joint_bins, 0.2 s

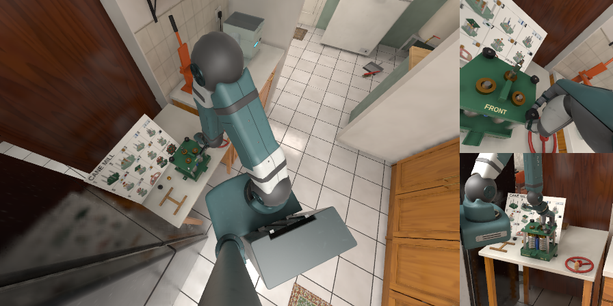R joints -20 34 142 -33 0, 428 151 185, 0 0 -100, 94 34 0, 11, tips 13 28 124, 17 64 126, 7 44 72. Torso joints 858. Base. Camera -2 151 929, 41 -15 -90, -35 -94 0

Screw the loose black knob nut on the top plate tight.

128 128 128 128 128 25 126 115 131 125 141 131 128 128 128 128 128 128 128
